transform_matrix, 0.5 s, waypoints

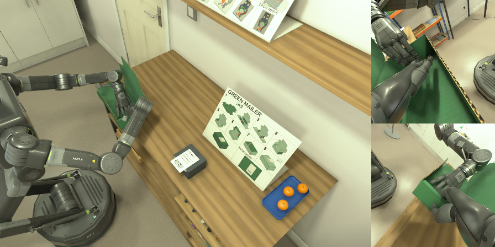R 516 -142 858, 0 -1 -100, -12 99 -1, 6, tips 19 60 113, 20 80 129, 4 81 126, -12 80 123, -28 88 109. L 504 1 806, -15 -1 -99, 8 100 -2, 29, tips 55 -104 75, 27 -141 100, 5 -155 97, -17 -147 94, -40 -123 85. Base. Camera 204 -1021 1932, 38 51 -78, 80 -60 0
right matrix: -0.993 -0.118 -0.001 0.516 -0.118 0.993 -0.007 -0.142 0.002 -0.006 -1.000 0.858; gripper: 0.006; thumb: 0.019 0.060 0.113; index: 0.020 0.080 0.129; middle: 0.004 0.081 0.126; ring: -0.012 0.080 0.123; little: -0.028 0.088 0.109
left matrix: -0.985 0.083 -0.154 0.504 0.085 0.996 -0.009 0.001 0.153 -0.022 -0.988 0.806; gripper: 0.029; thumb: 0.055 -0.104 0.075; index: 0.027 -0.141 0.100; middle: 0.005 -0.155 0.097; ring: -0.017 -0.147 0.094; little: -0.040 -0.123 0.085
base: 0.000 0.000 0.000

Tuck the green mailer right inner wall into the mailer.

right matrix: -0.985 -0.171 0.000 0.518 -0.171 0.985 0.003 -0.141 0.000 0.003 -1.000 0.859; gripper: 0.000; thumb: 0.022 0.072 0.107; index: 0.020 0.073 0.128; little: -0.028 0.089 0.109
left matrix: -0.986 0.035 -0.163 0.497 0.033 0.999 0.014 0.001 0.163 0.009 -0.987 0.801; index: 0.027 -0.144 0.095; middle: 0.001 -0.153 0.101; ring: -0.018 -0.144 0.099
